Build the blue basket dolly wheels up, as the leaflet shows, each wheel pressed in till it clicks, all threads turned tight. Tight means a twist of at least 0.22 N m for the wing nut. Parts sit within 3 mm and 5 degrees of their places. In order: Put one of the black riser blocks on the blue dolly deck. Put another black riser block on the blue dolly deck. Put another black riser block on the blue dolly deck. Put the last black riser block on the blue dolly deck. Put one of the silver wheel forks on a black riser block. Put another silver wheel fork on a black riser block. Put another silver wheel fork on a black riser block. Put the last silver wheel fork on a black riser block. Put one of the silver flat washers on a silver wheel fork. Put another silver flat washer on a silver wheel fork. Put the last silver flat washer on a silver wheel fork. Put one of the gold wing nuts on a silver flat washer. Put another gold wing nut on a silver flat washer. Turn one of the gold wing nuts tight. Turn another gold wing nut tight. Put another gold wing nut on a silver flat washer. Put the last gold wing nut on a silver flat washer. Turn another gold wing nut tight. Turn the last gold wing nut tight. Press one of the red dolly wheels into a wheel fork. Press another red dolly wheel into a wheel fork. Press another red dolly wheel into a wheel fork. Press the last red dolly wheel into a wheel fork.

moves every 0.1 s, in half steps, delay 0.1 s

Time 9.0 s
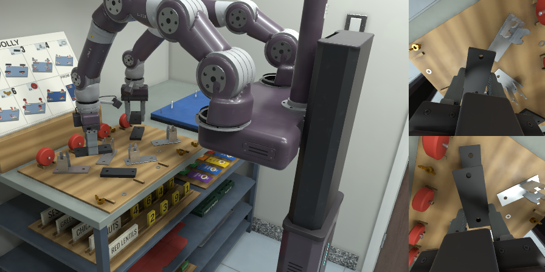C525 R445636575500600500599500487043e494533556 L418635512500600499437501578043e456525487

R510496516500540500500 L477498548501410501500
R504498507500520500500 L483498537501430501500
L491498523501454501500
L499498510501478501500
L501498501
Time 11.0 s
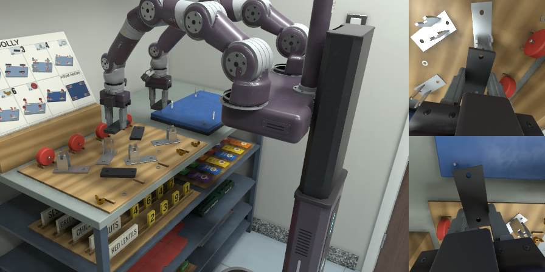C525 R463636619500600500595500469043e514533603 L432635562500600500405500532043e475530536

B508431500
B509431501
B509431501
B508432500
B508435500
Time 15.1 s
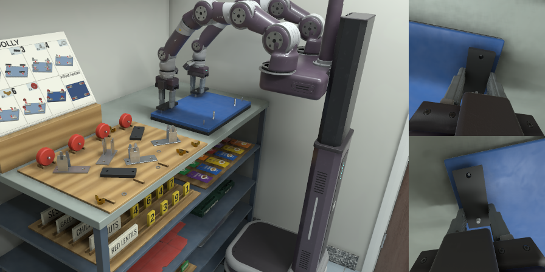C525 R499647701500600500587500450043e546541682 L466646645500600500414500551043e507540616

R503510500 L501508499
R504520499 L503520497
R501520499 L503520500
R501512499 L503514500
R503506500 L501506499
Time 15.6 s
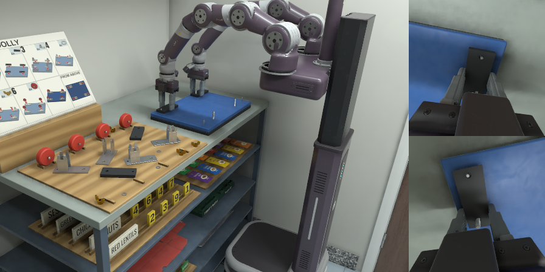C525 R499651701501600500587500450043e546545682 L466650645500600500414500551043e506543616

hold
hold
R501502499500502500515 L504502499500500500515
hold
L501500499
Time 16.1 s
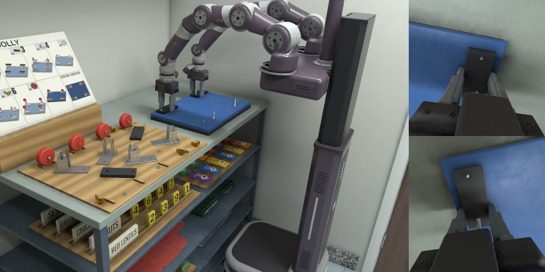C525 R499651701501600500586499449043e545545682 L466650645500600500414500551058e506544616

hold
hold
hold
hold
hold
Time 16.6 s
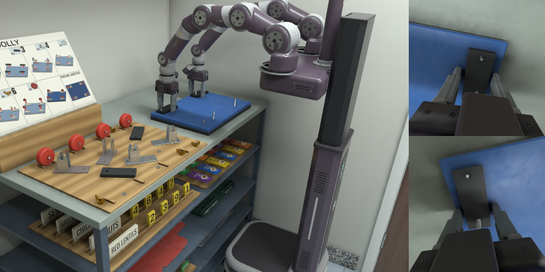C525 R499652701501600500586500449058e545545682 L466650645500600500414500551058e506544616

R504490499 L503490500
R504476499 L503476500
R500458494500492500500 L504456493500506500500
R494436486500480500500 L510434485500514500500
R486438469500462500503 L522436465500528500500
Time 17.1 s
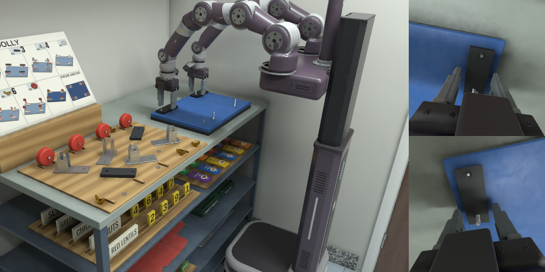C525 R498643700500600500590500455058e546538681 L466641644500600500417500556058e508535615

R474462450500436500500 L536462437500552500500
R472486449500432500500 L546486418499566499503
R479496462500452500500 L548496414499570499500
R490498479500472500500 L546498416499572499500
R499500493 L547498420499570499500
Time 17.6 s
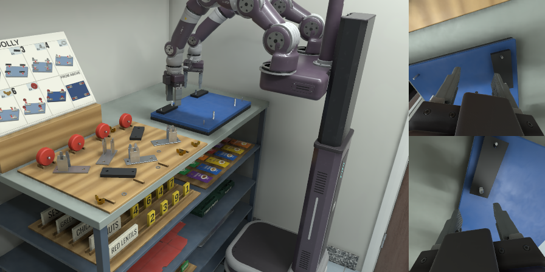C525 R492638689500600501600500502061e544536674 L477637623500600501462499593061e510520605

L543498433497558500500
R503498500 L530498451499542501500
L517500472499524499500
L509500489
hold
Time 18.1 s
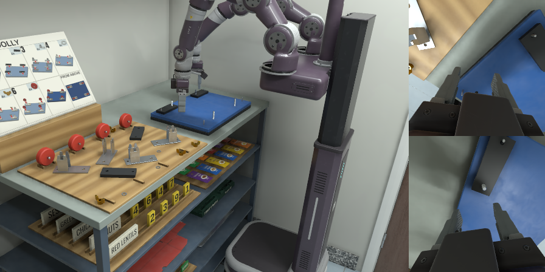C525 R492638689500600501600500502061e544536674 L484637612500600500495500600061e511516599

L503498500500500500500
L503498500
hold
B500502500
B499508500
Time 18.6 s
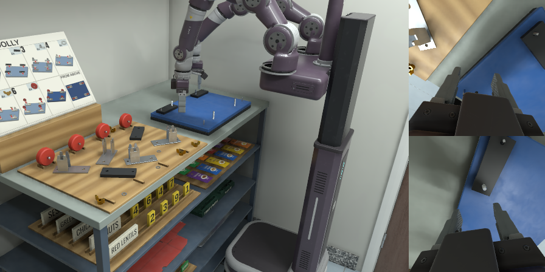C525 R492638689500600500600500502061e544536674 L484636612500600500495500600061e511516599

B499517500
R500498494500500500500 B498525500
B498533500
B497541500
B497548499
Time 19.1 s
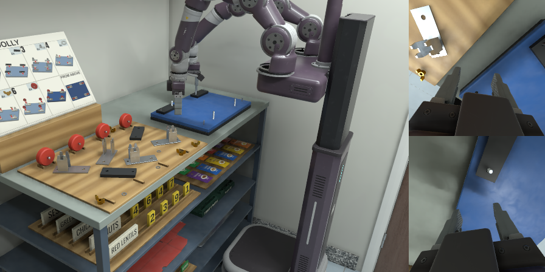C525 R487638678500600500600500502061e537536660 L478636601500600500495500600061e504516585

B496554499
B496559500
B496562500
B495565500
B495566500
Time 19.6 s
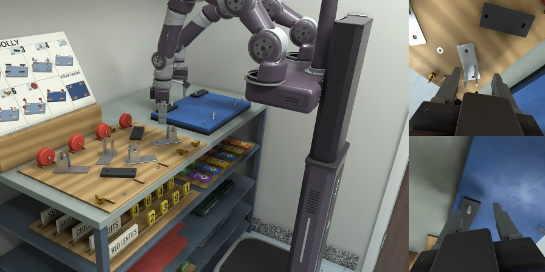C525 R473638649500600500600500502061e523536631 L464636572500600500496500600061e490516555

L501498499 B495567500
B496566500
B496564500
B496562500
B496558500
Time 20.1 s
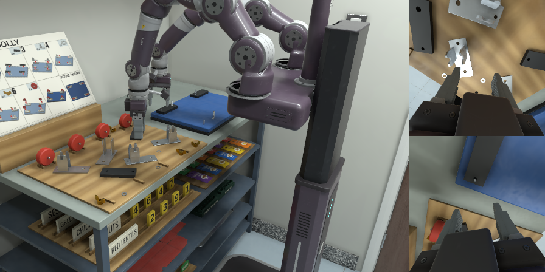C525 R455638613500600500600500502061e507536598 L446637536500600500496500600061e474516523

B496552499
B496546499
B497539500
B498532500
B499524500
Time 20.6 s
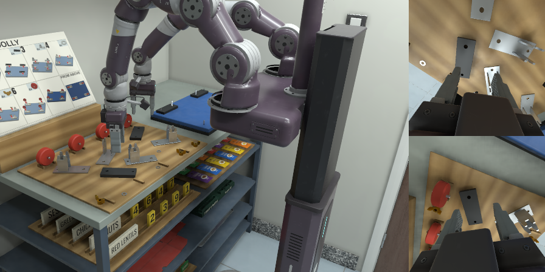C525 R445638591500600500600500502061e497536576 L436637514500600500496500600061e463516501

B499516500
B499507500
hold
hold
hold
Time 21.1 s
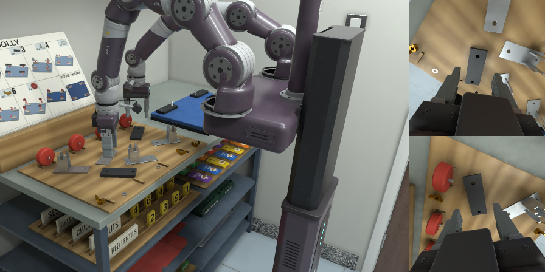C525 R443638588500600500600500502061e495536573 L434636511500600500496500600061e461516497

hold
hold
hold
hold
hold
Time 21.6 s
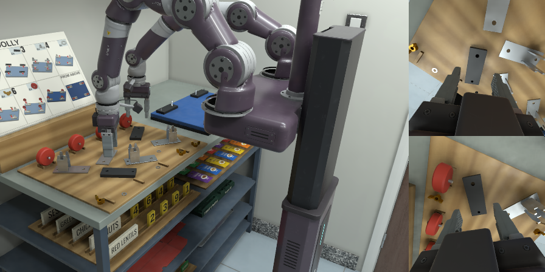C525 R443638588500600500600500502061e495536572 L434637510500600500496500600061e461516497

R503510500 L503510500
R501526499 L500526497
R499546496 L497548497
R499560496 L497564497
R500560497 L500562497
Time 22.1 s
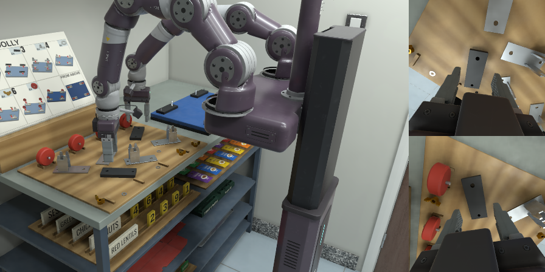C525 R442646587500600500600500502061e493545572 L434645510501600500496500600061e457525499

R501548499 L501550499
R503532500 L503534500
R503518500 L503520500
R503508500 L503508500
hold
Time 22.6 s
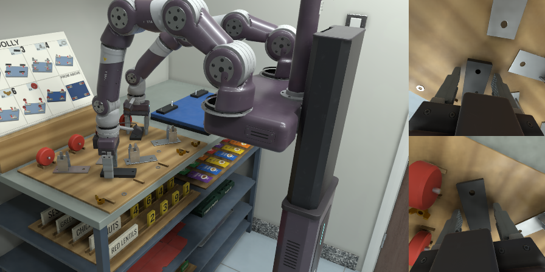C525 R442657587500600500600500502061e492552573 L433656510500600500496500600061e455533500

hold
hold
R503498500500498500475 L503498500500502500475
hold
hold
L501498499
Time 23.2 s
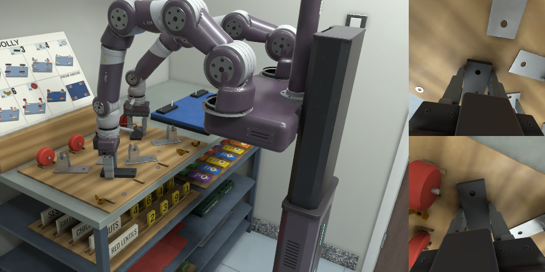C525 R442657587500600500600500503043e492553573 L433656510500600500497500600043e455533500

R503488500 L501490499
R503472500 L503476500
R503448500500500500490 L503452500499500501490
R503420500 L503424500
R514416500500478500500 L508418509500520500500
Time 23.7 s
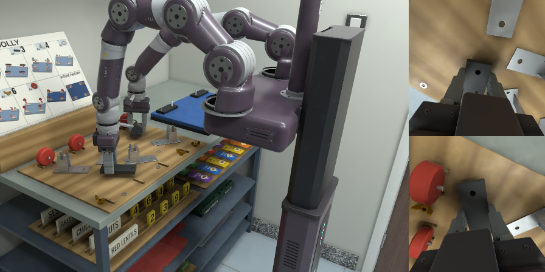C525 R442649587500600500600500503043e493543572 L433648510500600500497500600043e458524498

R533432502500440500500 L517430523501554499500
R544456505500412500500 L522452534500580500500
R547480507500402497500 L525478540499590499500
R547496507500400497500 L524492541499594499500
R547500505501402499500 L524498541500596500500
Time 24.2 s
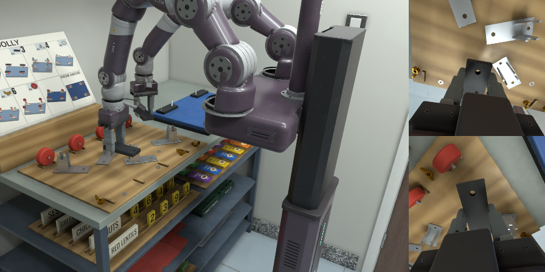C525 R451636588499600500575501566043e499528574 L438635518500600500556500583043e465515503

R548498503501402499500 L525498540500596500500
R549496505501400499500 L528498540501596499500
R549498505501400499500 L528498540501596499500
R548498506501400499500 L525498540500594500500
R547498505501400499500 L521498533500578500500
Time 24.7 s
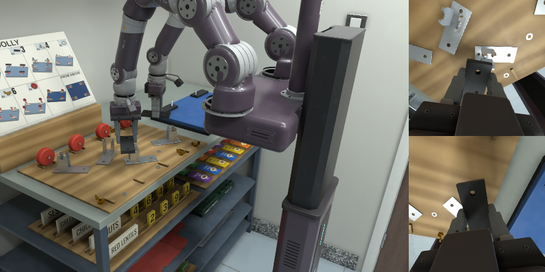C525 R465636590500600500480500598043e504522575 L445635530500600499600500495043e470516510

R547498505500400500500 L515498521500554500500
R547498505500402500500 L510498510503532500500
R545498503501404499500 L506498503
R538498502501418499500 L501498499500502500500
R528500500501442499500
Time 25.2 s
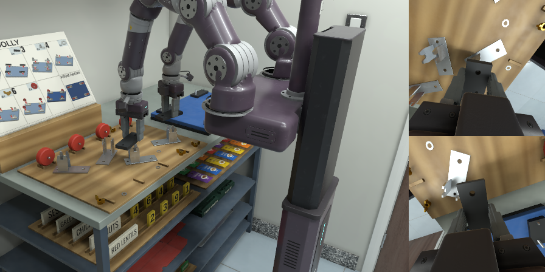C525 R477636591500600500411500546043e508517577 L448635534500600500595500468043e471516512

R516498502500466500500
R508498500500486500500
hold
hold
hold
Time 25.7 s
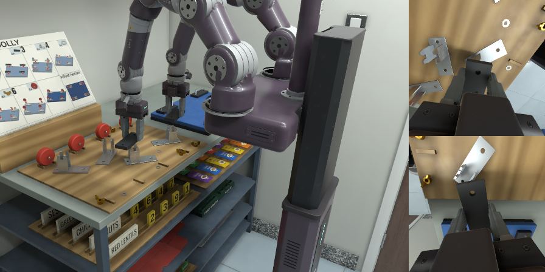C525 R479636591500600500405500531043e509517578 L447635534500600500595500468043e471516512

hold
hold
R500498497
hold
R501498499
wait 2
B500498500
B499492500
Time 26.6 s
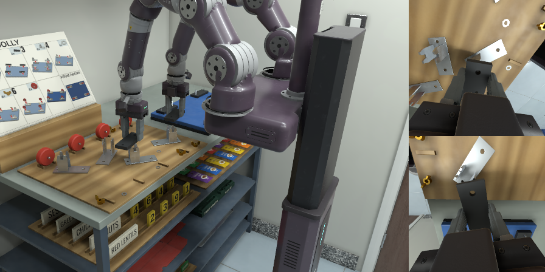C525 R479636591500600500405500532043e509517578 L447635534500600500595500468043e471516513

B498483500
B496474500
L507496504 B495465500
B494458500
B493451500
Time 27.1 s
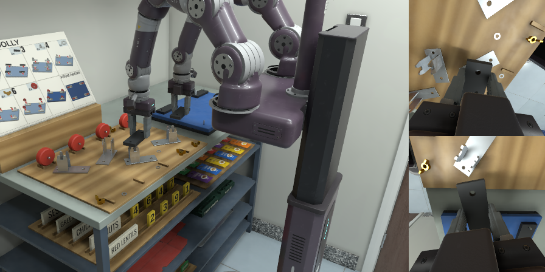C525 R487636602500600500405500532043e519517590 L456635544500600500595500468043e481516525

B493446500
B492441500
B491437500
B491434500
B491433499
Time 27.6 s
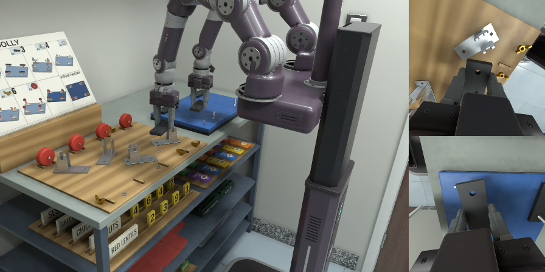C525 R507636627500600500405500532043e540517617 L475635569500600500595500468043e502516551

B491432499
B491433500
B491436500
B491439500
B492444500
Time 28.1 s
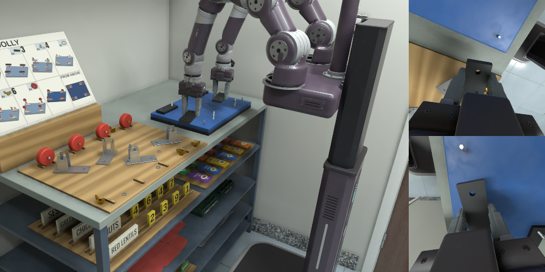C525 R533636660500600500405500532043e563517646 L501635602500600500595500468043e525516580

B493450500
B494457499
B495463500
B496471500
B497480500
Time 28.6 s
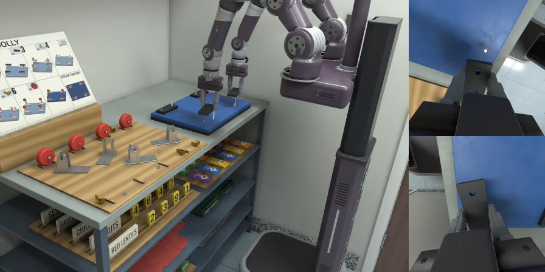C525 R547636678500600500405500532043e577517664 L515635620500600500595500468043e539516599

B499489500
hold
hold
hold
hold
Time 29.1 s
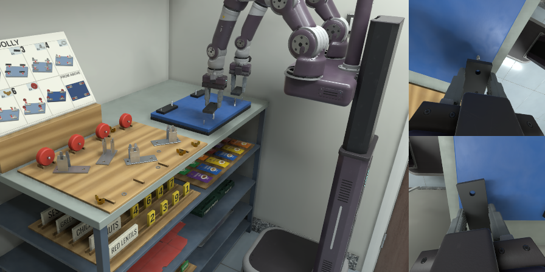C525 R548636680500600500405500532043e578517666 L516635622500600500595500468043e540516601

hold
hold
hold
hold
R500510500 L503510500
